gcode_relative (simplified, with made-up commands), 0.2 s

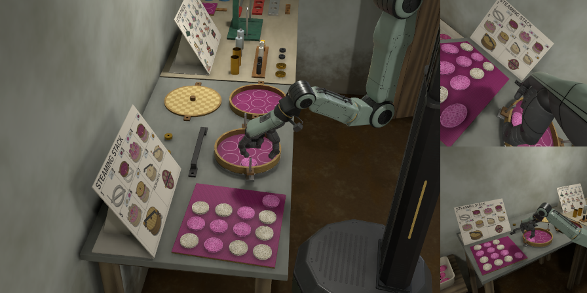R 434 243 118, 0 0 -100, 98 20 0, 40, tips 19 15 142, 19 97 143, 8 52 89, -13 48 79. Base. Camera 176 1644 1214, 22 -77 -60, -96 -27 0

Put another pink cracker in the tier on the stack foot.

G91 G1 X-23.7 Y35.6 Z-10.9 A0.2 B-0.1 C-2.7 S40.2
